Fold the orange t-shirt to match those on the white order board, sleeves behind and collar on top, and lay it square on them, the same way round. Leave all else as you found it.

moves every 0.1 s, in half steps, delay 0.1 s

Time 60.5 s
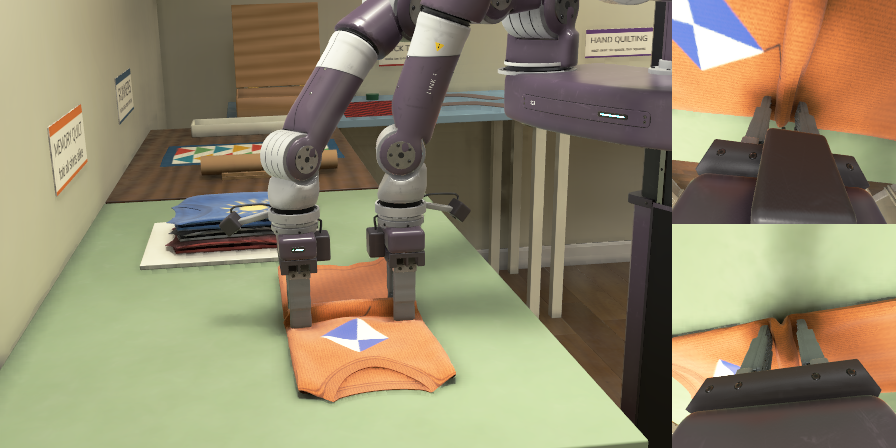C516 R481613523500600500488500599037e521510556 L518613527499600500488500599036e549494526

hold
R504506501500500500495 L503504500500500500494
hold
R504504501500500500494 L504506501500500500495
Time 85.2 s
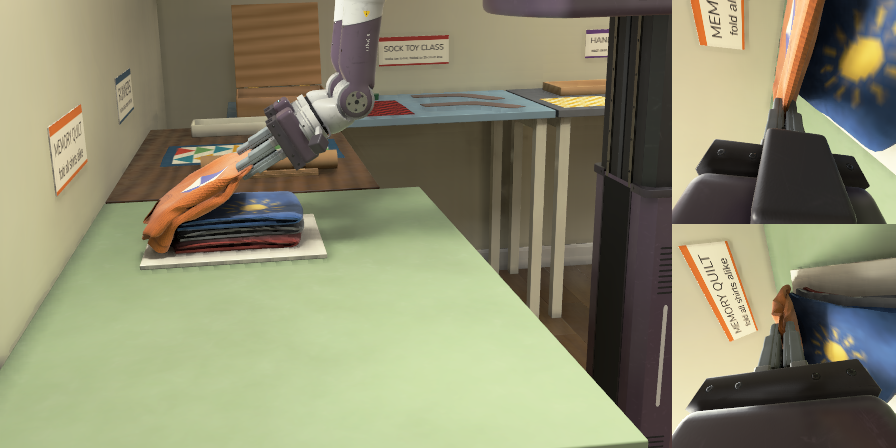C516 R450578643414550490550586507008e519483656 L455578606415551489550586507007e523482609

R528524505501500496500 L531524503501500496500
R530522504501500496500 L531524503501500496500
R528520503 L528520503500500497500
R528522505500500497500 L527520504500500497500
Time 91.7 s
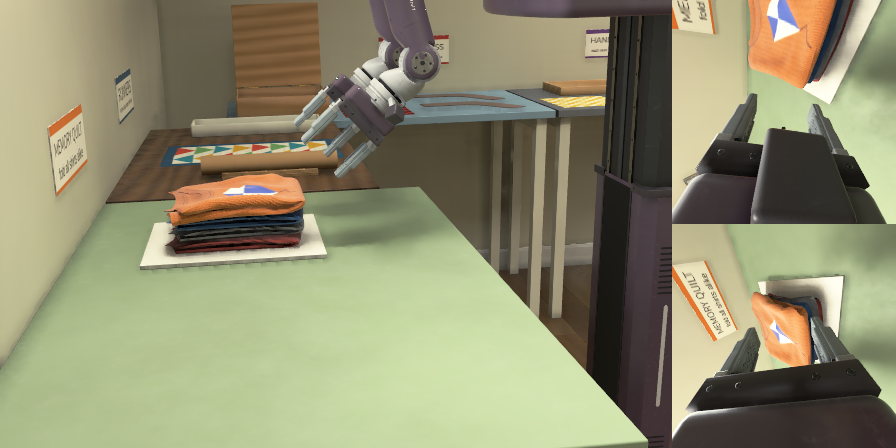C516 R483571652426567491566574508078e521465654 L489571604426567492566575507078e525465611

R497458506501500493505 L499458493501500493504
R494460506500500494500 L496460493500500494500
R492460506500500494504 L493460493500500494504
R490462504500500494500 L491460494500500494500
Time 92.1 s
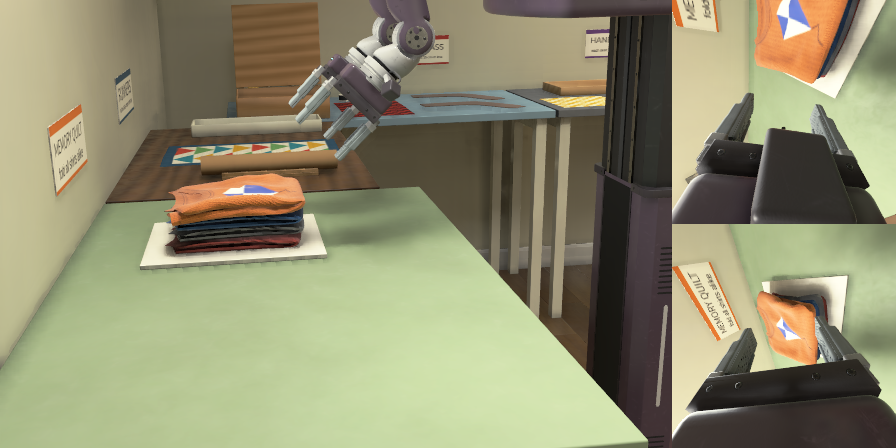C516 R482564653429570491569571508083e521454657 L488564603429570492569572508082e526455609

R487462504503500494503 L490462493501500496503
R486464503501500496500 L487464493501500496500
R486466503500500494500 L487466493500500494500
R484468502500502494500 L486468494500500494500
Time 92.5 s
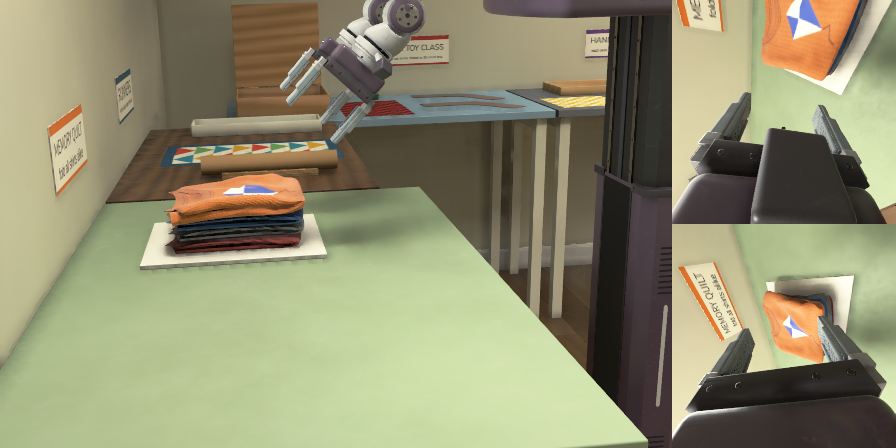C516 R479555654432573492573568509090e522445660 L485555601432573492572569509089e528445606

R484470502501502496503 L484470496501500496504
R487474501500500497500 L487472496
R489474500500500497500 L487474496500500497500
R489478500500500497500 L489478497
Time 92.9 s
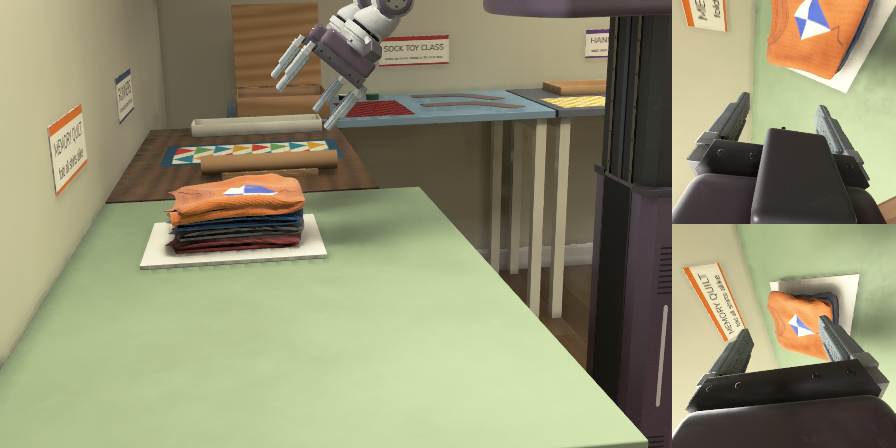C516 R475550654435575492575566509093e523438662 L482550600434575493574566509093e529438604

R489480500500500497500 L489480497500500497500
R489482500 L491482497
R492484500501500499500 L491484497500500497500
R494486500 L493486499
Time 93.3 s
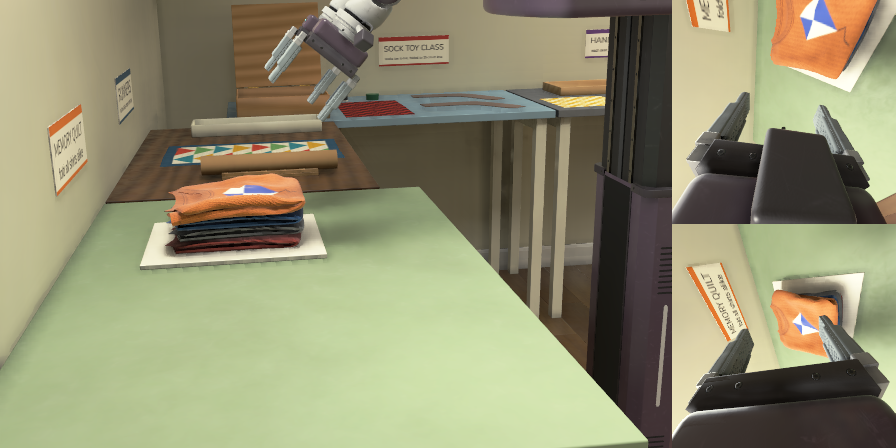C516 R473546654436576492576565509093e524435664 L480546600436576493576565509093e531434602

R494488500 L494488500
R497492500499500499500
hold
R501498501500500500500
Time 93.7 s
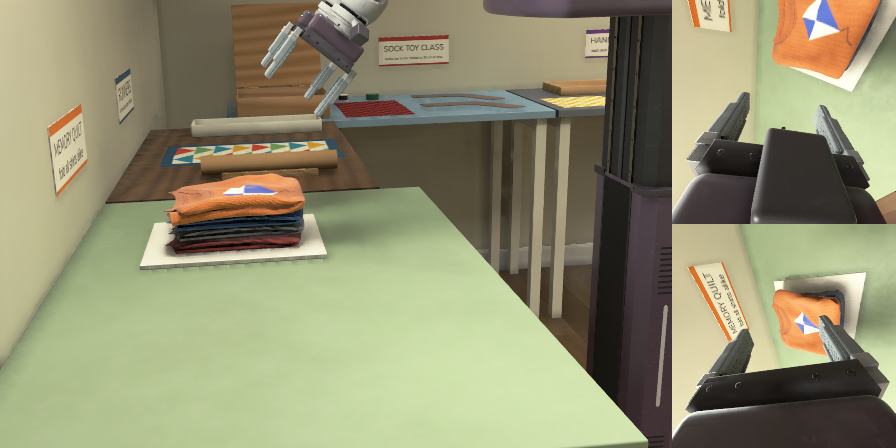C516 R471544654437577492576564509093e525433664 L478544600436577493576564509093e531433602

L503498500
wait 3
R501498499
hold
hold
R503500500
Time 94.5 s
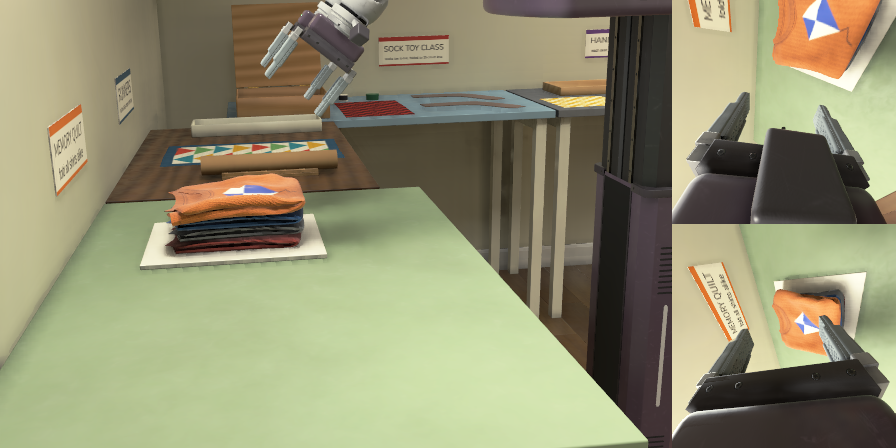C516 R471544654437577492576564509093e525433664 L478544600436577493576564509093e531433602

hold
hold
R501500501 L501500499
R501510501e497512500 L501510499e497512500
R503524500e497526500 L501524501e497526500
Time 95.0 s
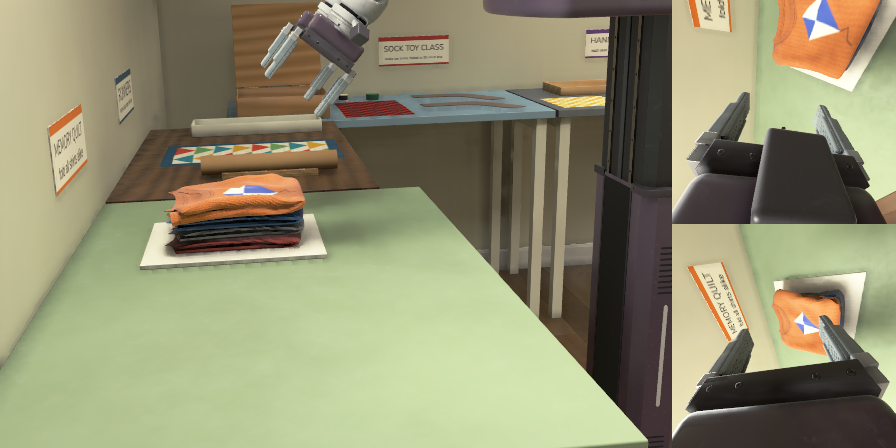C516 R471545654437577492576564509093e525433664 L478544600436577493576564509093e531433602

R503538500e496540499 L501538501e496540501
R503544500e494546497 L501544501e494546500
R500538500e496540499 L503538500e496540499
R503532500e500534500 L503532500e499534499
